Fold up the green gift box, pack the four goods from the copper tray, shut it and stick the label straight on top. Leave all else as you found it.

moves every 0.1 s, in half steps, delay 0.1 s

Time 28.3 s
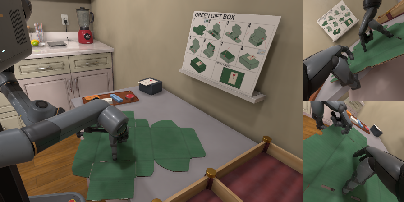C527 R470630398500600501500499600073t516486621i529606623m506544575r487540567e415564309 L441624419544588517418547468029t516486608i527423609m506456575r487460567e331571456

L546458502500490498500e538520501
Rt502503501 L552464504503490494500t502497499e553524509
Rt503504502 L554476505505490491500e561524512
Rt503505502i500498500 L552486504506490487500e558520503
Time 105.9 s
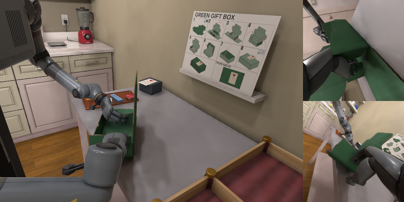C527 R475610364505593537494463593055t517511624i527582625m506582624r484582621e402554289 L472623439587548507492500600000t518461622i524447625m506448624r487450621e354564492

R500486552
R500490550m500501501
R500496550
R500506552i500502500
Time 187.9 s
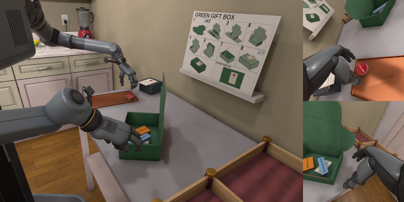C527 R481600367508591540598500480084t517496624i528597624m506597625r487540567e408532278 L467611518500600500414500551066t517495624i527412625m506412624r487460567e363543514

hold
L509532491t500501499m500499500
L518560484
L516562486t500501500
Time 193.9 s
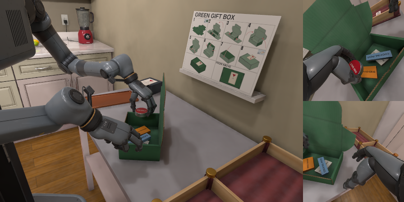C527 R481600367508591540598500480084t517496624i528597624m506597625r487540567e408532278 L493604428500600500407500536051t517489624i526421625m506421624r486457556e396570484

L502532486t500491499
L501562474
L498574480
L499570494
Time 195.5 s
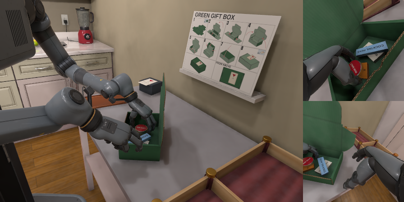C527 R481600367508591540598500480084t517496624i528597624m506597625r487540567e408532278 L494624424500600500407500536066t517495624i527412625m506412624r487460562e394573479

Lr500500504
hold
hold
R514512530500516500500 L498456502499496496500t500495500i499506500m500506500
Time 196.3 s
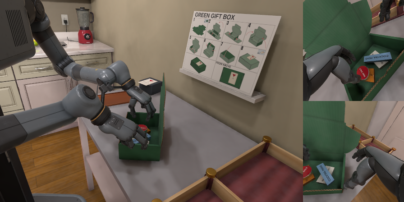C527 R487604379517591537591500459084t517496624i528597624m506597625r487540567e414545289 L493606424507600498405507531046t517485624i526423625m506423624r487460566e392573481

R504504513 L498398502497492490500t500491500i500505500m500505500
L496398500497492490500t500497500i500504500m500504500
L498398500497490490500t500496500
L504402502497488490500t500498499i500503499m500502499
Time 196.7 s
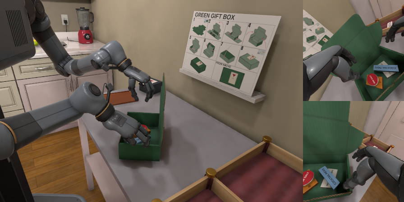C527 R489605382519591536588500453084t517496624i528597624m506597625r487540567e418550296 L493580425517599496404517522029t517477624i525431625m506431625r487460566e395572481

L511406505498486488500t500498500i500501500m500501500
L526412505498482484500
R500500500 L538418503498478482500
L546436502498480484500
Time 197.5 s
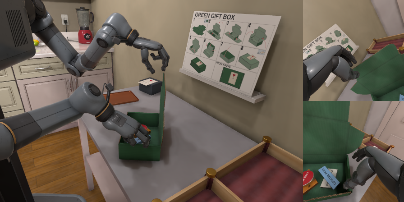C527 R489606382519591536588500453084t517496624i528597624m506597625r487540567e418550296 L510554426534594499406534502026t517475624i525432625m506432625r487460566e411569473

hold
hold
hold
hold
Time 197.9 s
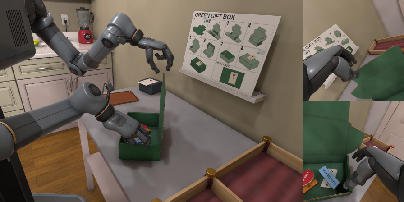C527 R488605382519591536588500453084t517496624i528597624m506597625r487540567e418550296 L512554426535594499406535502026t517475624i525432625m506432625r487460566e414568473

hold
R503532506 L504516500501500506500
R504560513 L506534499501500512500
R499556510 L508540499500500514500
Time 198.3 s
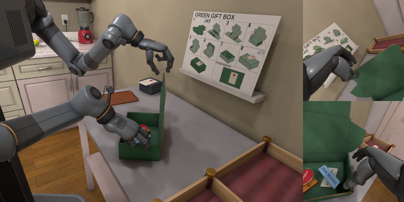C527 R489610383519591536588500453084t517496624i528597624m506597625r487540567e418551297 L513556426532595499405532502026t517475624i525432625m506432625r487460566e414568472

R496540503 L508536499500500514500
R494522499e500504504 L504522500
L500506500500500502500
L500500500
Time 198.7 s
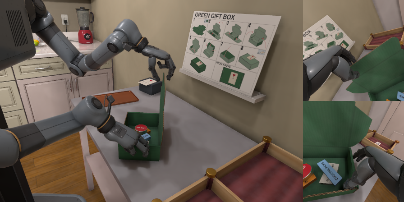C527 R488618384519591536588500453084t517496624i528597624m506597625r487540567e417555300 L514563426524597499403524502026t517475624i525432625m506432625r487460566e415568471

Lt500497500i500503500m500503500
Lt500494500i500505500m500505500
Li500505500m500505500
Lt500495500i499505500m500505500
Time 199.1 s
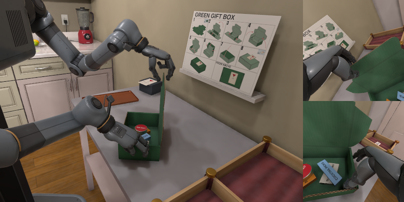C527 R488618384519591536588500453084t517496624i528597624m506597625r487540567e417554300 L514563426524597499403524502019t517471624i525436625m506436625r487460566e415568471

Lt500495500i499505500m500505500
Lt500495500i499505500m500505500
Lt500495500i499506500m500505500
Lt500495500i499506500m500505500
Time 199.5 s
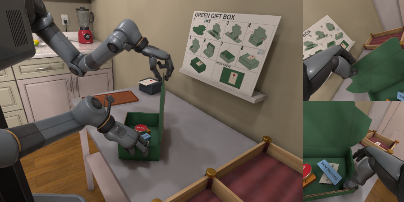C527 R488618384519591536588500453084t517496624i528597624m506597625r487540567e417554300 L514563426524597499403524502007t517465624i525442625m506442625r487460566e415568471

Lt500495500i499506500m500505500
Lt500494500m500505500
Lt501494497i500504498m500502498
Lt502484494i499508496m500506496r500500498
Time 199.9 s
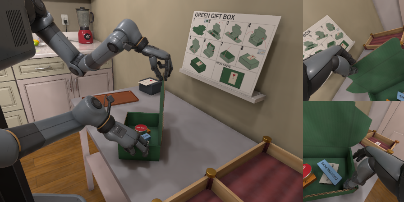C527 R488617384519591536588500453084t517496624i528597624m506597625r487540567e417554300 L514563426524597499403524502000t517462625i524446625m506446625r487460566e415568471

Lt503475488i499512494m500510493r500500497
Lt503475488i499513494m500511494
Lt504475489i499514494m500512494r500500497
Lr500500497
hold
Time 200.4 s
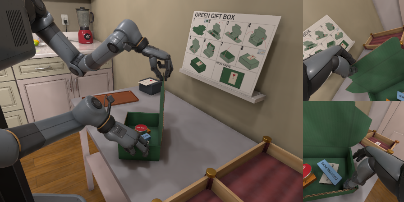C527 R488618384519591536588500453084t517496624i528597624m506597625r487540567e417554300 L514563426524597499403524502000t516460623i524447625m506446624r487460562e415568471

Lr500500497
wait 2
Lr500499498
L498496500
hold
Lr500499499
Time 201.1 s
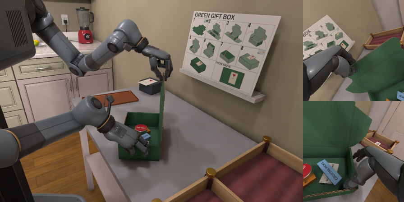C527 R488618384519591536588500453084t517496624i528597624m506597625r487540567e417554300 L514563426524597499403524502000t516460623i524447625m506446624r487459558e415568471

hold
hold
L494500499500500484500e476508515
L488500501500500468500
L484502502498500464500
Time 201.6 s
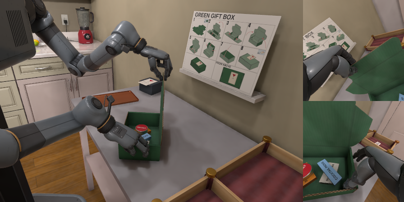C527 R488618384519591536588500453084t517496624i528597624m506597625r487540567e417554300 L514563426532595499405532502000t516460623i524447625m506446624r487458557e413568472

L486504500498500464500
L486506500501500462500
Rt499500499 L486508500501500462500
L486508500498500464500
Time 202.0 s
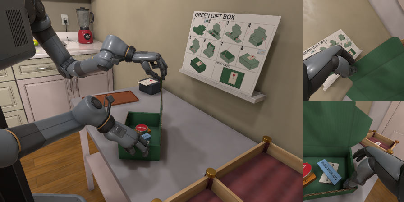C527 R488617384519591536588500453084t517497624i528597624m506597625r487540567e417554300 L511563426557582499418557502000t516460623i524446625m506446625r487458557e399573476

L484510500499500462500
L484512500499500462500e431518475
Rt499499500 L484514500499500462500e435514470
Rt499498500 L486520500500500464500e450508484
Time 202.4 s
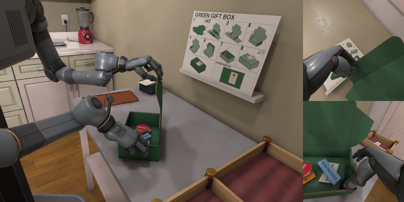C527 R488617384519591536588500453083t517497623i528597624m506597625r487540567e417554300 L508564426577563498437577501000t516460623i524446625m506445625r487458557e384577473

L488528501500500466500e475496519
L490534503500500466500
Rt498499500 L494536503498500466500t505478490m500514491r500499499
L496538503498502469500
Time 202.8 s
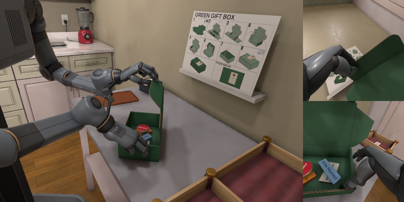C527 R488617384519591536588500453084t517497624i528597624m506597625r487540567e417554300 L505568426591541499459591501000t516459623i524445625m506444625r487458557e378576475

L494540503499502474500t504483493i499513495m500512494
Ri500499501 L486536502500500482500t501493498i500505499m500505499
L480532502t499500500i500499500m500499501r500501501
L480532502t500501500i500499500m500498501
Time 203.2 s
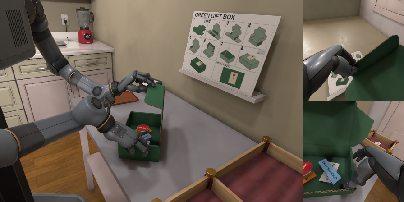C527 R488617384519591536588500453085t517496624i528597625m506597625r487540567e417554300 L502574426597525498475597501000t517460623i524445626m506444625r486457556e383573484

L484536500t500501499i500499499m500498500
L488538501t500502499i500499499m500498499
Rt500502500m500499500 L492538501t500505500i500496499m500496499r500500501
Rt500507501i500498500m500497500r500500498 L496536501t500512501i501492499m500492499r500501505
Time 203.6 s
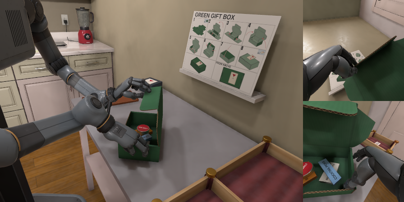C527 R488617384519591536588500453085t517496624i528597625m506597625r487540567e417554300 L497582426597525498475597500008t516463623i525438626m506438626r487458557e381573484

Rt500509501i500497500m500496500r500500497 L500534502t501513500i501493498m500493498r500501505
Rt500507501 L504530500t501507501r500501506
Rt500502500m500499500r500500497 L506526501t500502500m500501498r500501505
Rt499499500m500501500r500500497 L491512505495496511500m500505498e477504493
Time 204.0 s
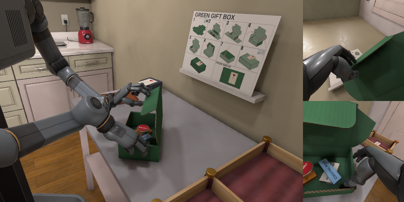C527 R488617384519591536588500453077t518502624i528597625m506594625r487540564e417554300 L497588426597525498475597501029t517473623i526429624m506428625r487459563e382573484

R500498500t499502500i500496501m500499500 L472494511487494523500i500503500m500506499r500500502e442504495
R500484500t499511500i499493501m500494500r500501498 L462484517485492526500i500504500m500507499r500500501
R500466498t500521499i499488501m500489499r500501498 L463480526485492524500m500506499
R498452486t501525498i499486500m500488498r500501497 L465478540485492524500i500503500m500503500
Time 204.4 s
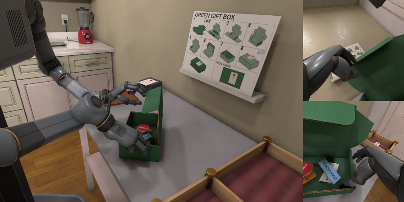C527 R488615384519591536588500453068t517507625i528593625m506590625r487541561e417554299 L490588428592540498460591491024t517473623i525432624m506433624r487460566e372574483

R494444469t501522496i499486499m500487498 L467476552485494524500m500500501
R487438458t501519495i499485498m500486498r500501497e490458454 L469476557485494524500
R486436454t501516495i499484497m500485498 L471476557487492523500m500499501
R490458470t498492503i500498500m500501502r500498508 L481484538492494515500
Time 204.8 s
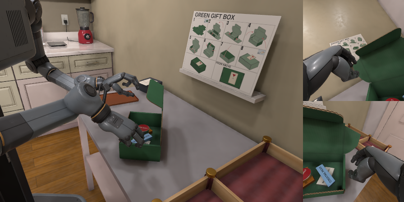C527 R486602377519591536588500453023t519534620i526574624m506574622r487542558e416548292 L483583440582557497444580479022t517473623i525434624m506434624r487460566e357570483

R495486489t498489504i500498501m500500503 L494494513
Ri500499501m500499502 L502500502
Rm500496500r500500503
Rt500504499m500498499
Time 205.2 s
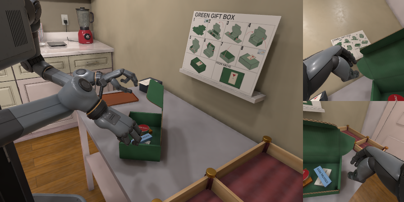C527 R486599374519591536588500453027t517526623i525569624m506570624r487540566e414544288 L482582443580560497441577476022t517473623i525434624m506434625r487460566e351569482

Rt500499500m500498500
Rt500499500
hold
R502500500 L502502500
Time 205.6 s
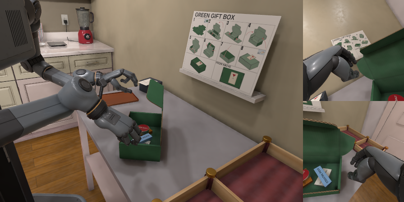C527 R485599374519591536588500453026t517526623i525568624m506568624r487540567e414544288 L481582443580560497441577477022t517473623i525434624m506434625r487460566e351569482

hold
hold
hold
R516482484510494503500 L513498512494504515500t500502501i500498501m500498500
R532466468519486508500 L525494523486510529500e512502503
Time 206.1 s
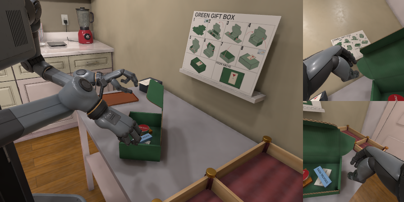C527 R485599374519591536588500453026t517526623i525568624m506568624r487540567e414544288 L481582443580560497441577477022t517473623i525434624m506434625r487460566e351569482

R537458462523482509500 L527492524486512531500t500501500e531492540
R537458464522482505500 L527496524486512531500e550478569
R536458466520486500500 L527498526486512531500
R536460470516488498500 L525498525486512531500
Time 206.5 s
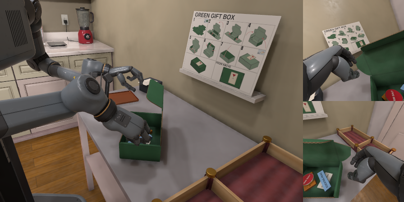C527 R493590367509585551593512465026t517526623i525568624m506568624r487540567e411532280 L487581447564575484424560475026t516474624i525432625m506432625r487460566e358567489

R535468476515492494500 L525498523486512529500
R537478480514496488500 L527496524489512527500
R535490490512500483500 L527496524489510525500
R534498500510502481500 L527498524487510525500
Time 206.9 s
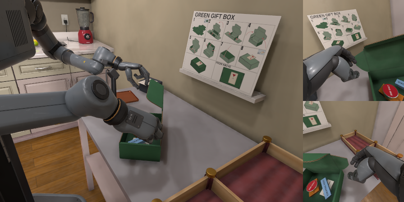C527 R501583362509578562596511473026t517526623i525568624m506568624r487540567e409526277 L492581452545584470411540479026t517474623i525432625m506432625r487460566e371556507

R535502506511504479500 L525498525487510523500
R533504508509506479500 L525496525488510519500
R519506506506506487500 L525498523488508517500
L525498523488508517500
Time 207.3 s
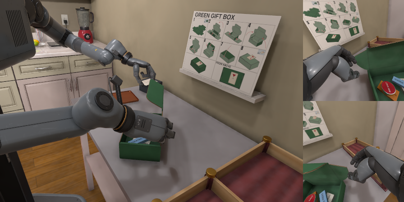C527 R509583363523571567595497470026t517526623i525568624m506568624r487540567e407539281 L498581457526587458403521484026t517474623i525432625m506432625r487460566e384538518

L526498521486506514500
L524498519487506510500
L522500517489506509500
L522500515489504507500
